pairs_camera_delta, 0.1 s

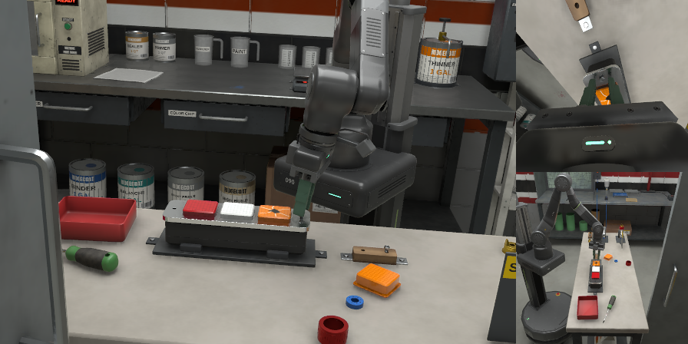R 81 62 1101, -18 90 39, -34 32 -88, 23. Base. Camera 546, 5 -93 -36

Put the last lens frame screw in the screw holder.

position x=+0 y=+9 z=+3 rotation rx=+0.0 ry=+0.3 rz=+0.1 grip=-15 | base forward=+0 left=+0 turn_left=+0.0
